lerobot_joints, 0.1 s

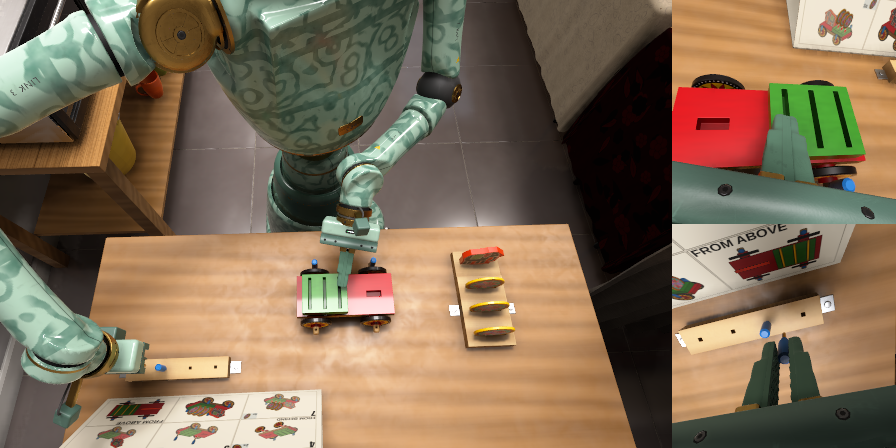R joints 26 93 -58 95 106 -61 52, 298 -574 115, 0 0 -100, -55 -84 0, 11. L joints 25 1 -73 93 6 -61 55, 372 -169 90, 57 -56 -60, -70 -72 0, 0. Torso joints 380. Base. Camera 558 -326 885, -34 25 -91, 56 83 1
{"right_j1.pos": 26.0, "right_j2.pos": 93.2, "right_j3.pos": -58.4, "right_j4.pos": 94.8, "right_j5.pos": 106.3, "right_j6.pos": -61.2, "right_j7.pos": 52.4, "right_grip.pos": 10, "left_j1.pos": 24.7, "left_j2.pos": 1.5, "left_j3.pos": -72.6, "left_j4.pos": 92.5, "left_j5.pos": 5.6, "left_j6.pos": -60.7, "left_j7.pos": 54.9, "left_grip.pos": 0, "t1.pos": 379.9, "forward.pos": 0.0, "left.pos": 0.0, "turn_left.pos": 0.0}

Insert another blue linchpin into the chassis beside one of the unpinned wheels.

{"right_j1.pos": 28.0, "right_j2.pos": 91.0, "right_j3.pos": -54.6, "right_j4.pos": 101.2, "right_j5.pos": 103.3, "right_j6.pos": -69.1, "right_j7.pos": 64.3, "right_grip.pos": 0, "left_j1.pos": 24.9, "left_j2.pos": 1.2, "left_j3.pos": -72.7, "left_j4.pos": 91.1, "left_j5.pos": 6.4, "left_j6.pos": -60.8, "left_j7.pos": 54.7, "left_grip.pos": 0, "t1.pos": 379.3, "forward.pos": 0.1, "left.pos": 0.0, "turn_left.pos": 0.0}
